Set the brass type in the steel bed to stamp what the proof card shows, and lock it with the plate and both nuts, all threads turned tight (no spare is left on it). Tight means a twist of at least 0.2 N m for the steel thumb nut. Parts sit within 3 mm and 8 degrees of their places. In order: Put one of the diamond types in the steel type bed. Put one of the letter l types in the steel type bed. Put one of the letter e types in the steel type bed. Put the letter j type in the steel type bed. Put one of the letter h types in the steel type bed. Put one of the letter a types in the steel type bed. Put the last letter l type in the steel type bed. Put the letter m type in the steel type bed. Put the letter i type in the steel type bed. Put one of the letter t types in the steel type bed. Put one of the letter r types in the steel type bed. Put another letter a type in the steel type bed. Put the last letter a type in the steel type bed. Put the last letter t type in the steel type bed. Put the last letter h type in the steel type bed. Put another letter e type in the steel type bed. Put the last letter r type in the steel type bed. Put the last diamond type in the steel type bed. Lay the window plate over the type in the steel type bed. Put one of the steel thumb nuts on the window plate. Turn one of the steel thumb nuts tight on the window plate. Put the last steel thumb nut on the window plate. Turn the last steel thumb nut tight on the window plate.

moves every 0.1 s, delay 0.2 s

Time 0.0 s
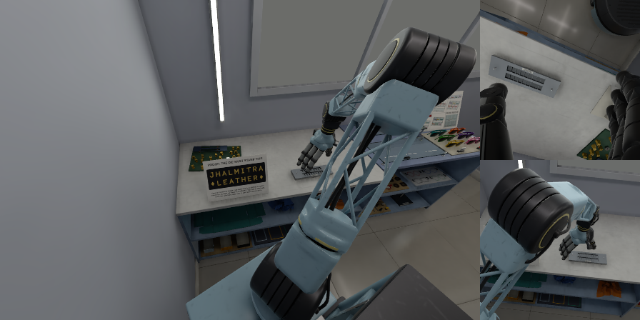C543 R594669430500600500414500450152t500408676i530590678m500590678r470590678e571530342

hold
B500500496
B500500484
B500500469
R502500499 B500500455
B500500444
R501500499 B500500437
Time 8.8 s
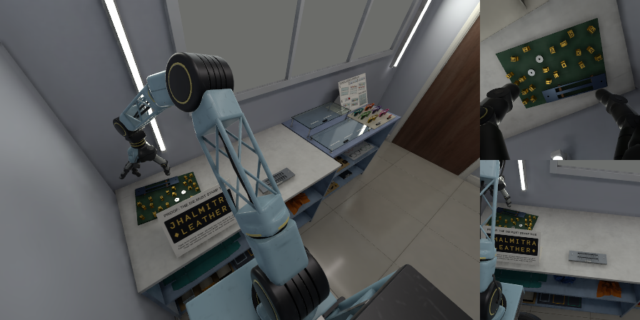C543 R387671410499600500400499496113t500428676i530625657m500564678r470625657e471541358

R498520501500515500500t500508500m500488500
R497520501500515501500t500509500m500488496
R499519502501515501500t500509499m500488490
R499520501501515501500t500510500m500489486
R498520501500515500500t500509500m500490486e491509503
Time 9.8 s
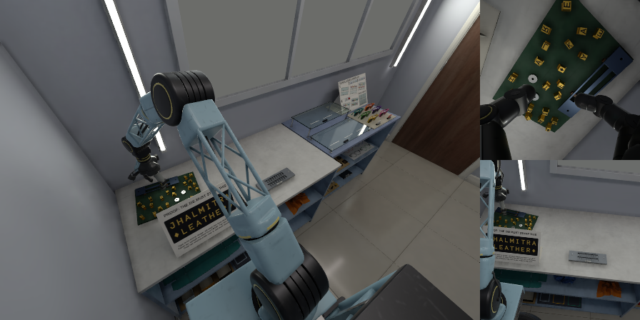C543 R385693412498600501415498552052t500453673i530625657m500529660r470625657e460550360

R498520501501515500500t500510492m500495500
R498520500501515501500t500508496m500496500
R498519501501515501500t500506499
R499517502500513500500t500505501m500498500
R498514501500510500500t500506501
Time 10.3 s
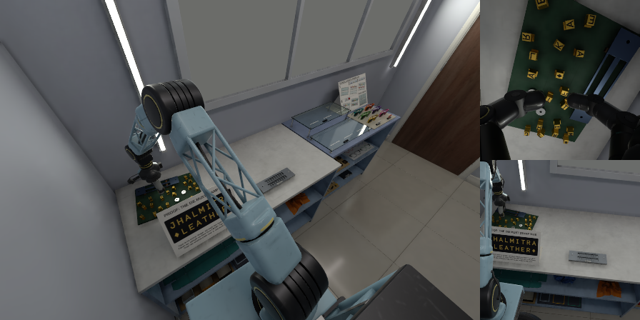C543 R384703413498600502434497575027t500469657i530625657m500519660r470625657e453556360

R499509500501507500500t500506500
R500505501t500506500
R500508500500501500500t500505500
R500513500t500501499i500499501m500498499r500499501
R500510500t500503498i500495504m500493497r500495504
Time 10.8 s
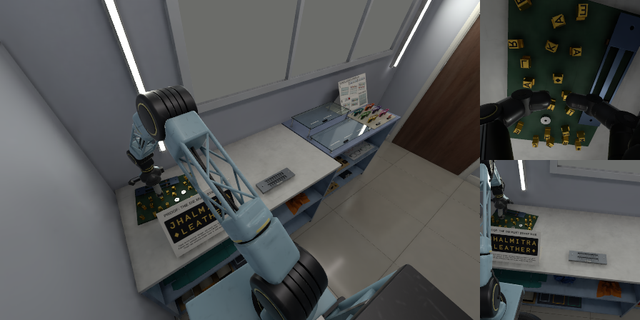C543 R383710414499600503445497583018t500477658i530625657m500518660r470625657e448561360

Rt500502500i500500501m500501500r500500501
Ri500501499m500502501r500501499
R500500500
R500502500
R500510500
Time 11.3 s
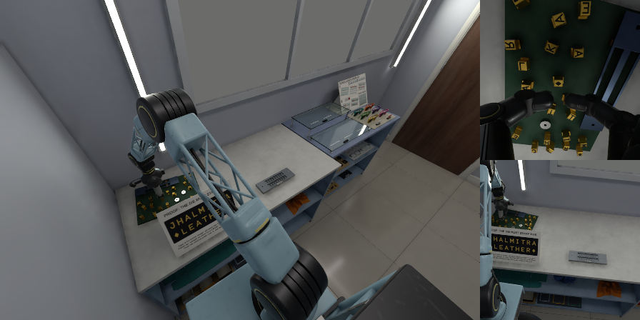C543 R383712413499600503445497583014t500479658i530624657m500517660r470624657e447562360

R500518501
R500521501
R500518500
R500514499
R500510500
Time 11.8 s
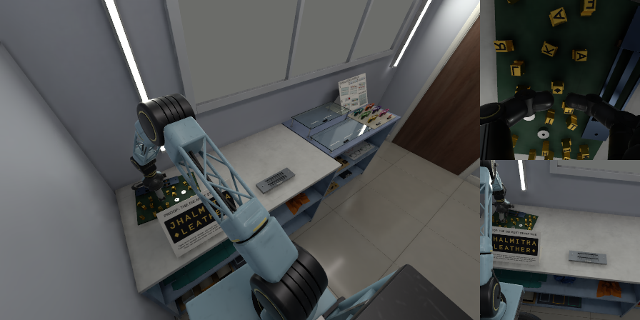C543 R383720414499600503445497583015t500480658i530624657m500518660r470624657e446566362

R500506500
R501503500t500502500m500498500
Rt500505500m500496500
Rt500504498i500498502m500493497r500498502
Ri500495504m500496497r500495504
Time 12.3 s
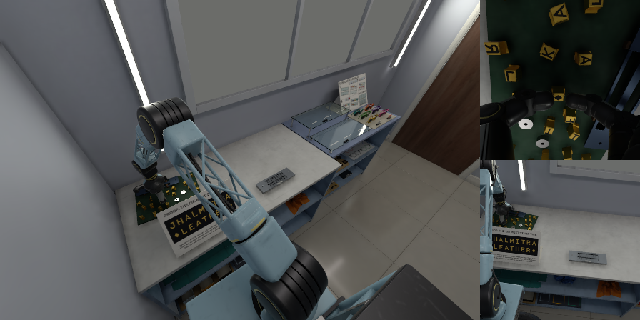C543 R383724414499600503445497583012t500481658i530624657m500516660r470624657e444569363

Rt500503498i500495505m500496498r500495505
Ri500494505m500496498r500494505
R500499500t500504499i500494504m500495498r500494505
R500494500t500504498i500497502m500494497r500497502
R500488500t500505498i500496503m500493497r500496502
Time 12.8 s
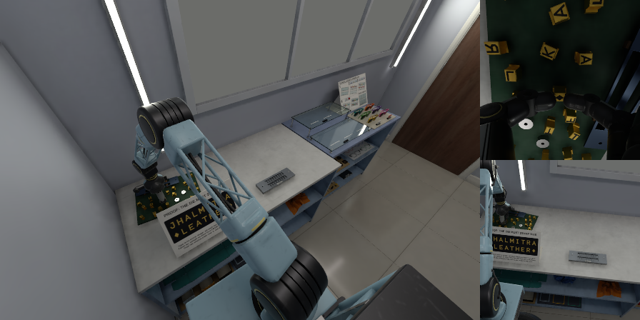C543 R383724414499600503445497583009t500482657i530618662m500515659r470619662e444569363

R500481500i500496503m500492496r500496503
R502477500t500506497i500495504m500491496r500495503
R509477503i500495503m500490495r500495503
R521481506t500507496i500495503m500489495r500495503
R538485512i500495503m500488494r500495503
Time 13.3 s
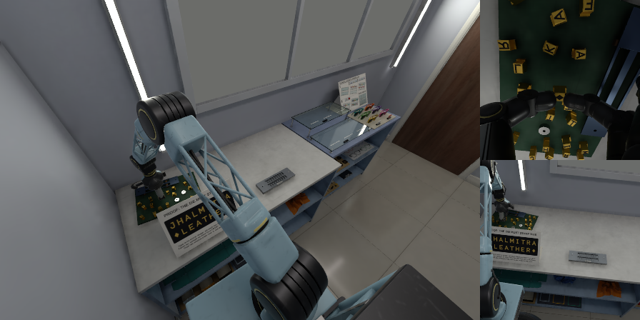C543 R384715414498600503445497583008t500483658i530612667m500515660r470612667e446565361

R554489516t500508496i500495503r500495503
R562493519t500509495i500493504m500487493r500494504
R564497519i500492504r500493504
R564500518t500508495i500492504r500493504
R564500518t500508496i500494503m500488494r500493503
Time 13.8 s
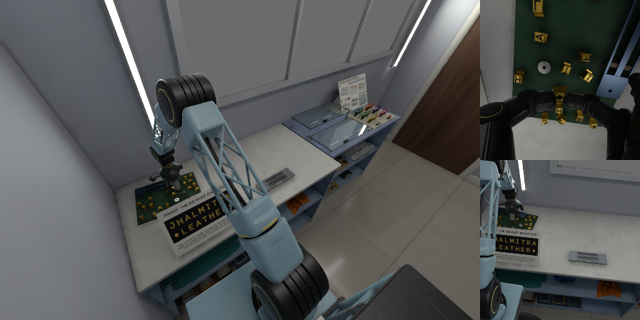C543 R412709422498600503445496583008t500483658i530602673m500515660r470603672e464552365

R565500518499501499500t500507496i500496502m500489494r500495503
R565499518i500497501m500489495r500496502
R565500517i500498501m500490495
R566500517t500506496e543495513
R565499517499500499500m500491495
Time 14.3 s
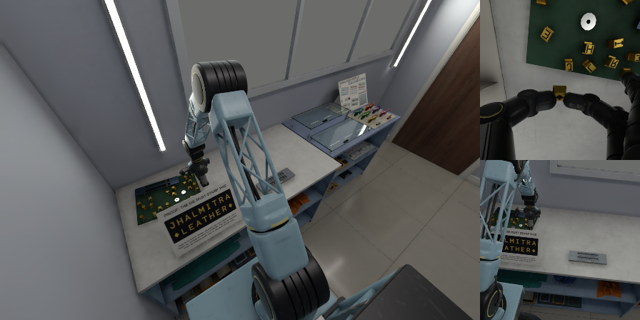C543 R447709430499600502446497584008t500483658i530595676m500514660r470595676e484547372

R565499516t500506497
R565500516m500492496
R566500515t500505497
R566500515
R565500514
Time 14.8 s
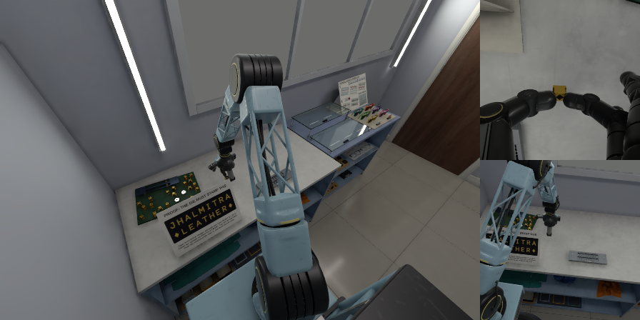C543 R482709439499600502445498584008t500483658i530595676m500514660r470595676e507546376

R565500514
R566500513
R566500513
R566500512499501499500
R566499512
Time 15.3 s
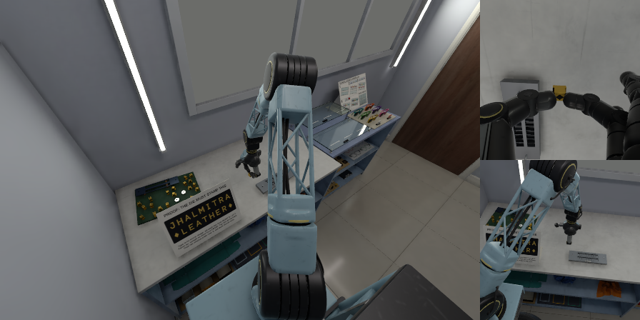C543 R514709445499600501445498584008t500483658i530595676m500514660r470595676e525547378

R566499511
R566500510
R564501509
R557504508
R547506506500500499500
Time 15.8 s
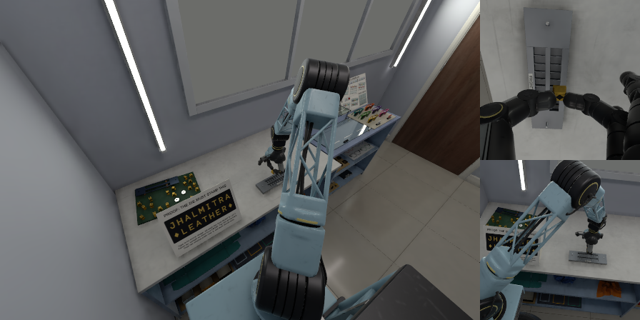C543 R552709451500600500446500584008t500483658i530595676m500514660r470595676e550552378

R530508503
R515507501
hold
R501501500
hold
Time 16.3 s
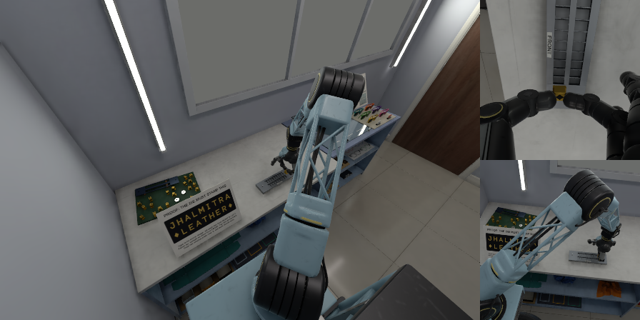C543 R567713452500600500446500584008t500483658i530595676m500514660r470595676e558556378

hold
hold
hold
R499499500
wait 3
R500501500
R499503500501500501500
R499505499
R500505498501500500500
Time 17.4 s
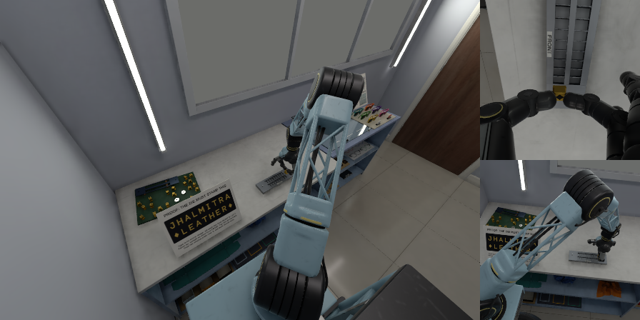C543 R567713452500600500446500584008t500483658i530595676m500514660r470595676e558556378

R500505499502500500500
R500505499
R501505499502500501500
R500506499
R500506499
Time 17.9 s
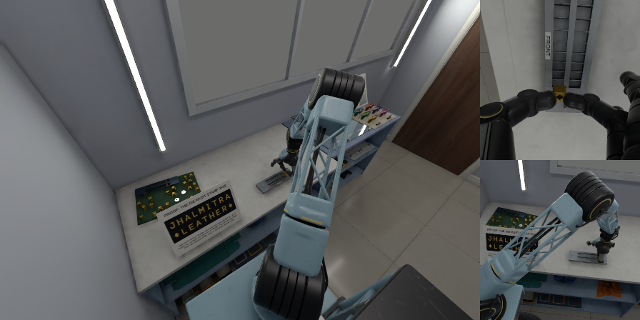C543 R566716452500600503446498584008t500483658i530595676m500514660r470595676e559557379

R499506499
R500505499
R500505499
R500506500
R500506500
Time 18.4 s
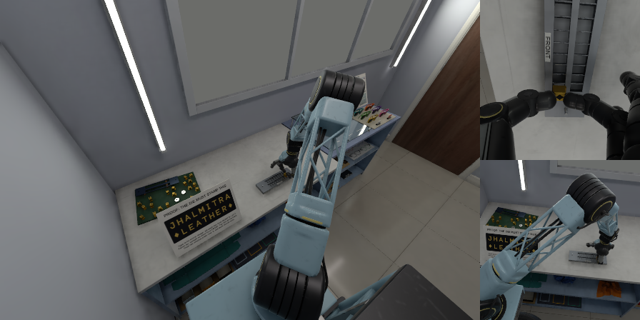C543 R566719451499600504446496584008t500483658i530595676m500514660r470595676e560559379

R500505500
R499505500
hold
hold
hold
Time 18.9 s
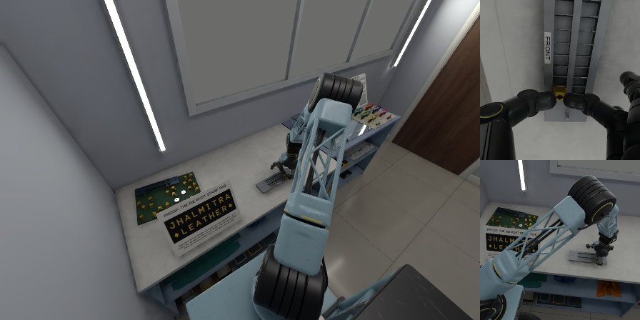C543 R566722452499600504446496584008t500483658i530595676m500514660r470595676e560561381

Rt500503498m500495497
Rt500501500m500499500
Rt500499500m500501500
hold
Rt500498500m500502500
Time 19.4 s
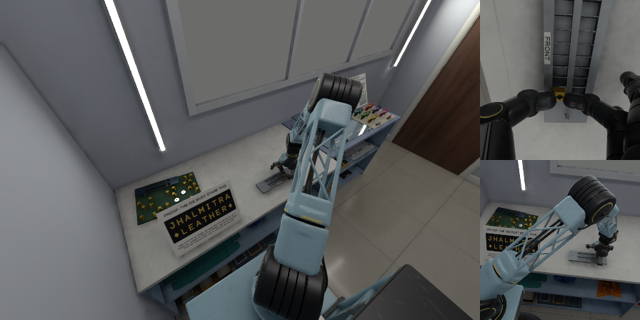C543 R566722452499600504446496584008t500483658i530595676m500515661r470595676e560561381

Rt500498500m500502500
Rt500497500i500504498m500503500r500504498
Rt500498500i500515492r500516491
Ri500517491r500520489
Ri500516490r500520488
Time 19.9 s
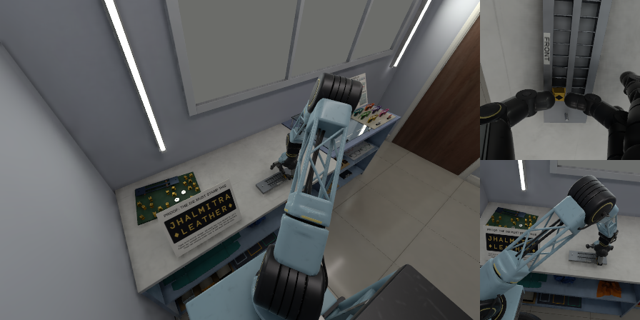C543 R566722452499600504446496584013t500481658i530595676m500517661r470595676e560561381

R500498500i500515489r500515489
R500492500i500512490
R497487499i500509493r500505496
R488485498500502500500i500505496r500505496
R473487497500504500500r500504496
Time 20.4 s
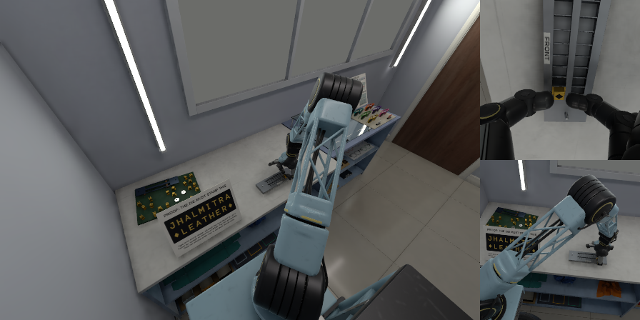C543 R566721451499600504446496584015t500479658i530619661m500518661r470620662e560560380

R455490496499506500500
R442492494499508500500r500503497
R436496493499509499500e456490503
R435499493499509499500e454493503
R434500493499509500500e453495503
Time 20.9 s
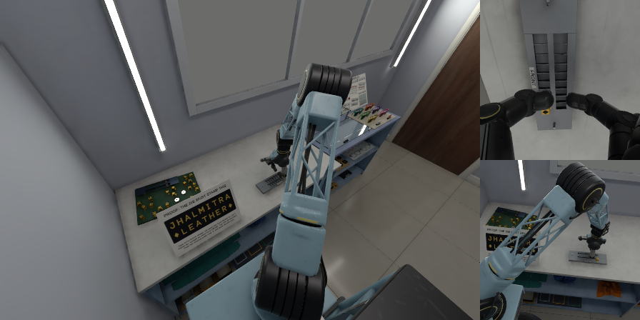C543 R545714449499600504455496589015t500479658i530624657m500518661r470621660e542552380

R434500493499509500500
R435499493500509500500
R435500493500509500500
R435500492499509500500
R434500492499508500500
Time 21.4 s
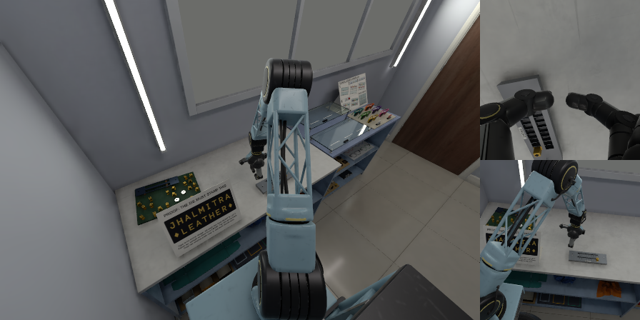C543 R514714447500600503470497595015t500479658i530624657m500518661r470623659e522550381

R435500493499508500500
R435500493499509501500
R435500493500509501500
R435500492500509500500
R434500492500509500500
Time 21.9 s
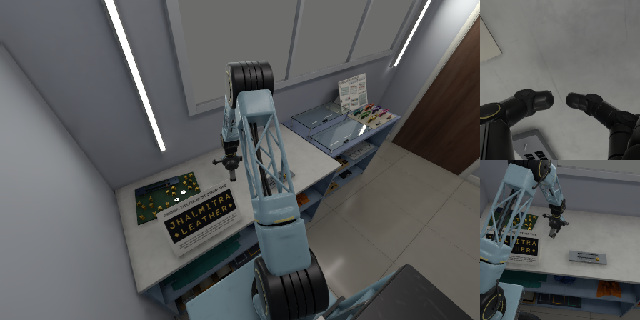C543 R479714443500600501486499599015t500479658i530624657m500518661r470623659e497551379

R435500493500509500500
R436500493500509501500
R439502493499508501500
R447506494499507500500
R460508496500506500500
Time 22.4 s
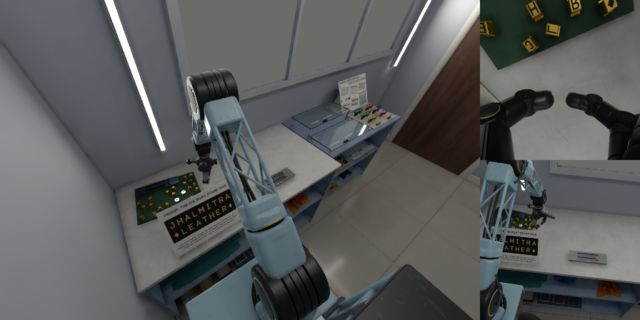C543 R444714440500600501504499600015t500479658i530624657m500518661r470623659e473556373

R475508496
R489506499
R497503500
hold
hold
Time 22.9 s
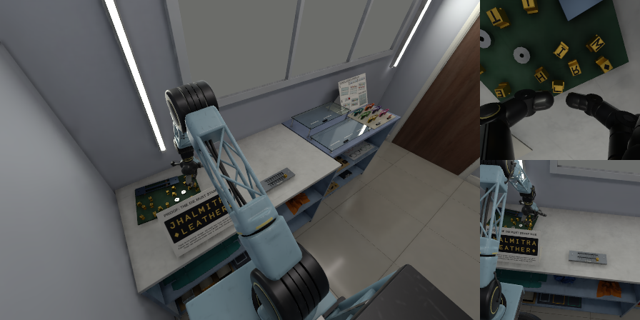C543 R425718438500600500512500599015t500479658i530624657m500518661r470623659e461563371

hold
R500500500500501500500
R500500500
R501505499
R501511499
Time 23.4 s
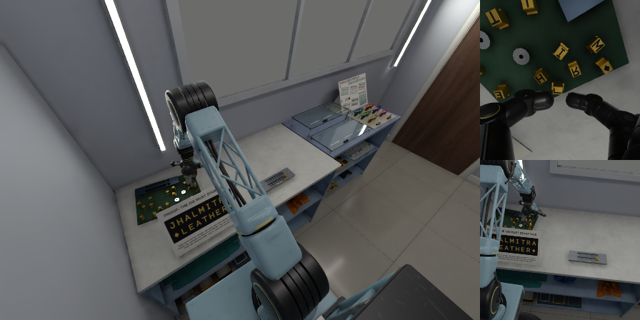C543 R425718438500600500513500599015t500479658i530624657m500518661r470623659e461562371

R501513499
R500510499
R500506499
R500504500t500501500m500498500r500502498
Rt500505500m500495500
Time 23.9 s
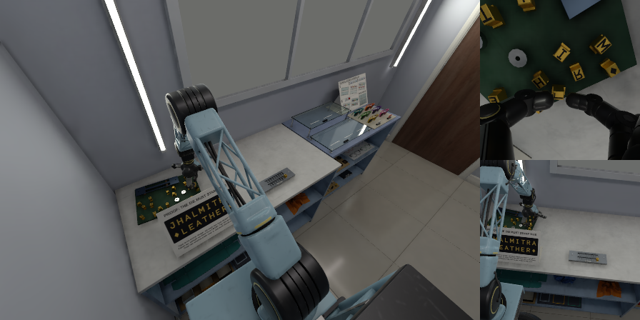C543 R426723438500600500513500599015t500479658i530624657m500518661r470623659e460565373

Rt500504498i500499501m500494497r500501499
Rt500506497i500494505m500491495r500499501
Rt500502498i500493506m500497497r500499501
R500496500t500503499m500496499r500499501
R500490500i500496503m500496498
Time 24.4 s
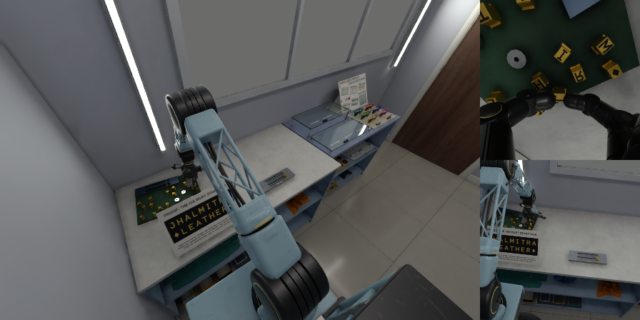C543 R426723438500600500513500599009t500482658i530621660m500514659r470621661e460566373

R500482500t500504498i500496503m500495498r500498501
R501477500t500505497m500493497
R509478501500499500500i500496503r500498501
R520484502500497500500t500506497i500496503m500492496r500494504
R538490505500494500500i500496503m500491496r500492506
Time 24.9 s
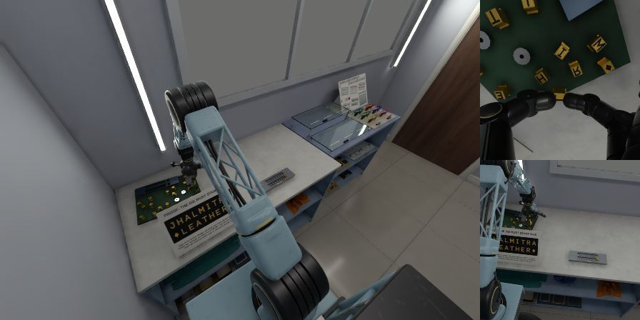C543 R426717438500600500513500599009t500482658i530615665m500514660r470618663e461561371

R555493506499492500500t500507496i500496503m500490495r500492505
R567496507499491500500t500508496i500496502m500489495r500492505
R570498508500490500500i500496502m500488494r500492505
R570499508500490500500t500509495i500495503m500487493r500493504
R570500507499490500500t500508496i500492504m500488494r500492504
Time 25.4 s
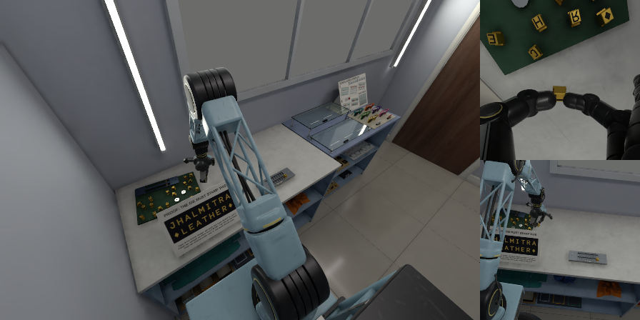C543 R448711440500600500502500600008t500483658i530609669m500514660r470609669e476553373

R571500507499490500500t500507496i500492505m500489494r500493504
R571500508500490500500i500493504m500490495r500494503e551495509
R571499507500490500500t500506497i500494503m500491496r500496502e552496507
R571500507500490500500i500497501m500492496r500497501e550498506
R570500507500490499500t500505497i500498501e549500504
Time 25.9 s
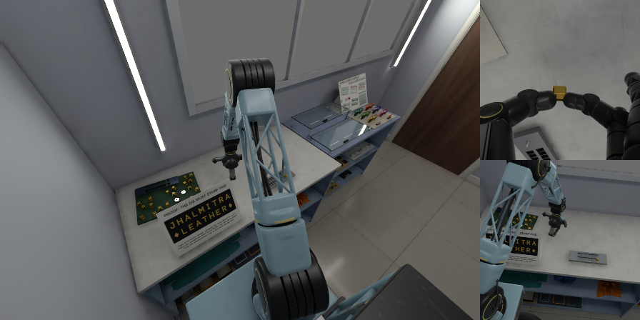C543 R486712443500600500482500598008t500483658i530600674m500514660r470598675e502549378

R570500507500490499500i500498500m500493496e548502502
R571500507500490500500t500504497e548503501
R571500507500490500500m500494497
R570500507500490500500
R569500507500491500500
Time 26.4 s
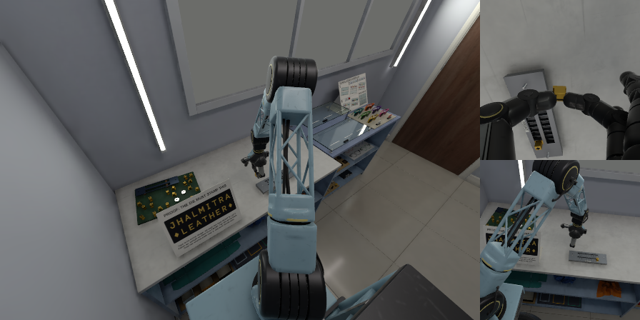C543 R528712447500600500462500592008t500483658i530594676m500515661r470595676e534550380

R563502507500492500500
R553506506500493499500
R535509503500495499500m500493496
R518507502500497500500
R507504501
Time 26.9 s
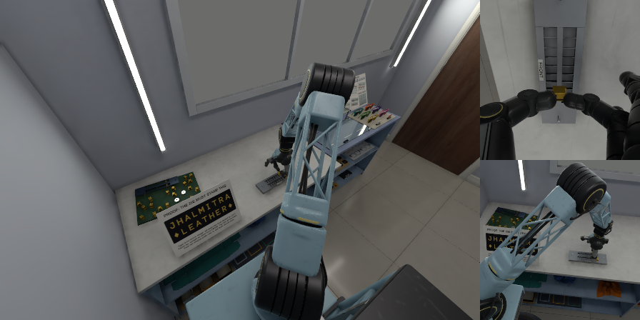C543 R558713450500600500448500586008t500483658i530594676m500515661r470595676e552554379

Rt500505497
R499500499501500499500
R499499499
R500499500
hold
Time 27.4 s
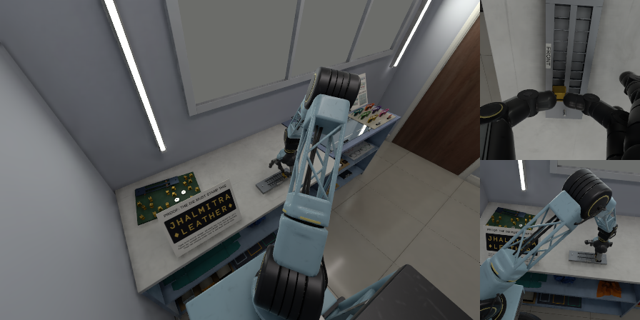C543 R563715450500600500446500584008t500483658i530594676m500514661r470595676e556556379

hold
hold
R500503499501500501500
R500505498503500501500
R500506498504500501500
R500505499
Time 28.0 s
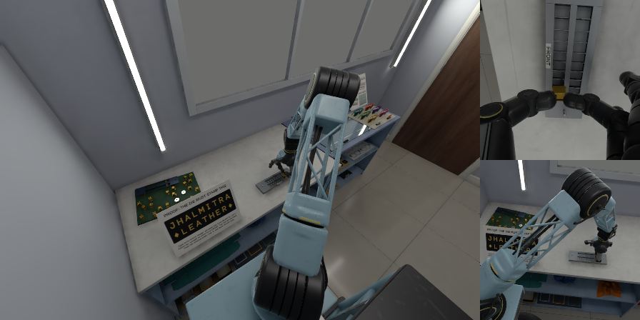C543 R563716450500600501446499584008t500483658i530594676m500514661r470595676e556556379

R500505499
R500505500
R499505500
R499505499
R500506499
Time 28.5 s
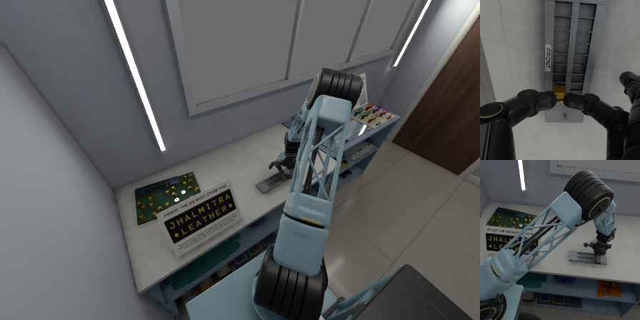C543 R563719449499600504446496584008t500483658i530594676m500514661r470595676e557557379

R500506500
R500505500
R500503500
hold
hold
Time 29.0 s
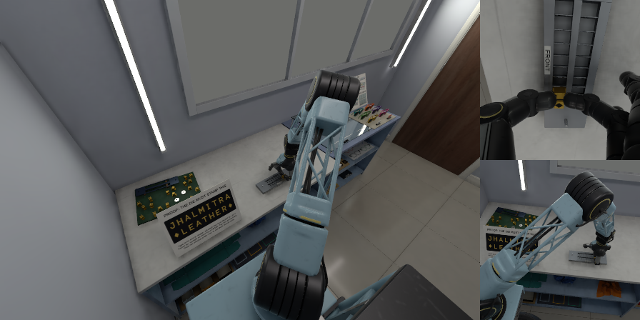C543 R563722449499600504446496584008t500483658i530594676m500515661r470595676e557559381

Rt500504498m500494497
Rt500501499m500498499
Rt500499500m500501500
hold
Rt500498500m500502500
Rt500497500i500510495m500504500r500510495
Ri500516491m500503500r500517491
Ri500522488r500517490
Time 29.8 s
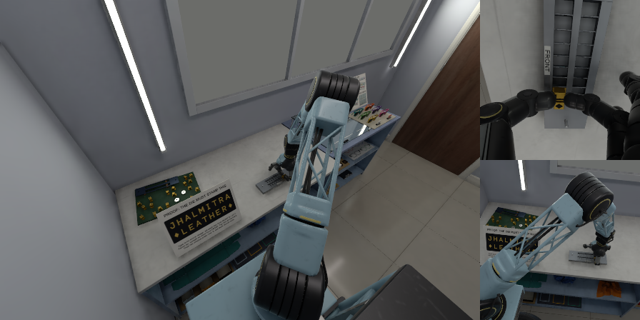C543 R563722449499600504446496584010t500482658i530594676m500515661r470595676e558559381

Ri500516490r500516489
R500494500i500512491r500513490
R498489500i500506494
R489486499500496500500i500508493r500506495
R477486499500490500500r500504497
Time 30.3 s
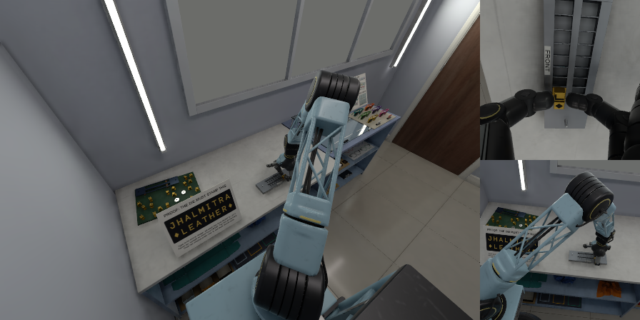C543 R563721449499600504446496584015t500480658i530616664m500518661r470619661e557557379

R458487499500481500500
R441491497499474500500i500503497
R431495497499470500500i500505496
R429498496500469500500i500503497
R429500494500468500500
